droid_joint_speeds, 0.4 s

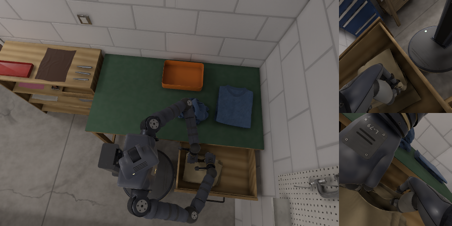R joints 64 9 -94 71 97 -35 -42, 489 139 733, 0 14 -99, 1 99 14, 0, tips 17 40 125, 21 53 126, 8 51 126, -13 48 122, -28 48 109. L joints 60 46 -93 117 64 -65 -16, 358 140 732, 0 39 -92, 1 92 39, 0, tips 13 -35 123, 21 -47 124, 3 -48 126, -13 -47 122, -28 -49 109. Torso joints 649. Base. Camera 223 -147 2361, -3 36 -93, 99 10 0

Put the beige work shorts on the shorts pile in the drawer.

[-0.04, -0.06, 0.01, -0.09, 0.00, 0.01, -0.05, 1.00, 0.000, 0.000, 0.000, 0.000, 0.000, 0.000, 0.000, 0.000, 0.000, 0.000, 0.000, 0.000, 0.000, 0.000, 0.000, -0.03, 0.03, -0.02, -0.03, -0.02, 0.05, -0.05, 1.00, 0.000, 0.000, 0.000, 0.000, 0.000, 0.000, 0.000, 0.000, 0.000, 0.000, 0.000, 0.000, 0.000, 0.000, 0.000, 0.000, 0.000, 0.000, 0.000]
